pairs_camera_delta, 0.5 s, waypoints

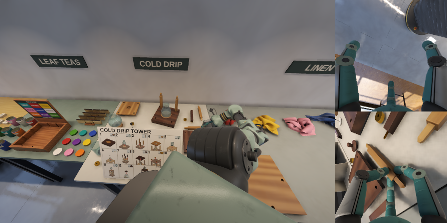R 276 124 854, -68 52 51, 73 51 45, 16, tips 0 -14 144, 16 7 145, -15 7 145. L -357 574 -137, 0 73 68, 55 -57 61, 142, tips 0 82 147, 71 -41 147, -71 -41 147. Base. Head -57 43. Camera 697, 0 -73 -69

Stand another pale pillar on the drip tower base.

R: position x=+0 y=-25 z=-24 rotation rx=+0.2 ry=+0.3 rz=-0.1 grip=-15 thumb thumb_x=+0 thumb_y=+4 thumb_z=-1 index index_x=-15 index_y=-4 index_z=-7 middle middle_x=+15 middle_y=-4 middle_z=-7 | L: position x=+0 y=+1 z=+0 rotation rx=+0.1 ry=+0.0 rz=+0.0 | base forward=+0 left=+0 turn_left=+0.0 | head pan=+0.8 tilt=+0.1
